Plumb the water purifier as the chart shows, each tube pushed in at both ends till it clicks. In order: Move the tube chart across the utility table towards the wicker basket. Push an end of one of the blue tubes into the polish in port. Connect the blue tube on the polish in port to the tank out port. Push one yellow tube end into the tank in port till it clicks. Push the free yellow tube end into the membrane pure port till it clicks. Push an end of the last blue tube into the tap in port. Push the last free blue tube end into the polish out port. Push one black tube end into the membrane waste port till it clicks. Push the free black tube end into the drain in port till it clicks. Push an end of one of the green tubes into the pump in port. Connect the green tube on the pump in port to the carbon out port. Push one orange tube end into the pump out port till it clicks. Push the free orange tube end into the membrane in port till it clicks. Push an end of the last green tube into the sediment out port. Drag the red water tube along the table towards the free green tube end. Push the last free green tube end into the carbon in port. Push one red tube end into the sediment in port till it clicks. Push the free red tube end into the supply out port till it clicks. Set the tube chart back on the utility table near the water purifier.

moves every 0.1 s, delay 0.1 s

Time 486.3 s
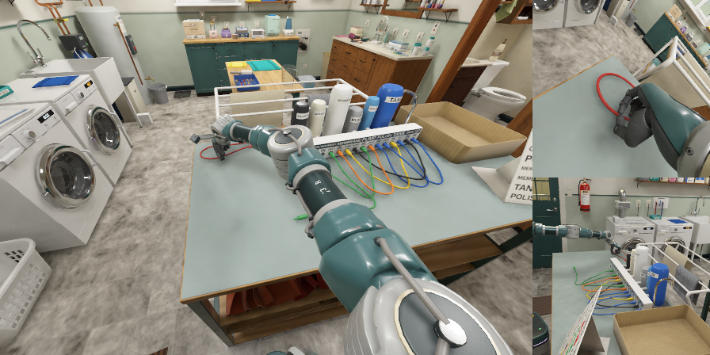C543 R450634421500600500457500590000t518537607i521552609m506543566r491540559l479539554e518565339 E464543

R509499464m500500497l500501498
R511500457500502500500m500501498e536480504
R511500455r499501499l500501499e530483502
R509500455499502500500m500501499
R509500455499502500500m500501499r499501499l500501499
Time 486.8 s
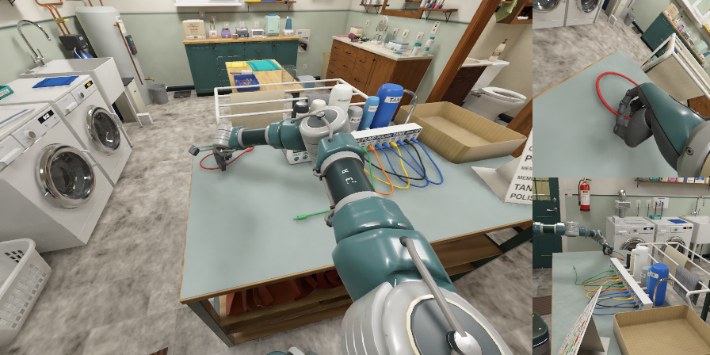C543 R456633399500600501460499592000t518537607i521553609m506544563r490542557l478541551e536555341 E464543

R509500455499502500500r500502499
R510501456
R510500456499502500500
R510500456
R510501456499501499500
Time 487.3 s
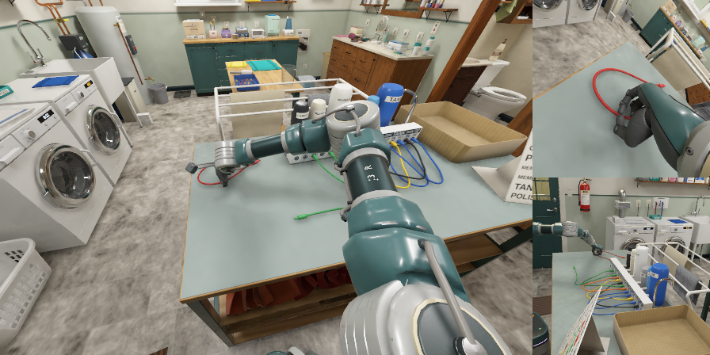C543 R461633379499600501463499593000t518537607i521553609m506545563r490543556l478541551e548553340 E464543

R510501457500501499500
R511501456e512498497
R511501456499501500500
R511501456
R510501456499501499500
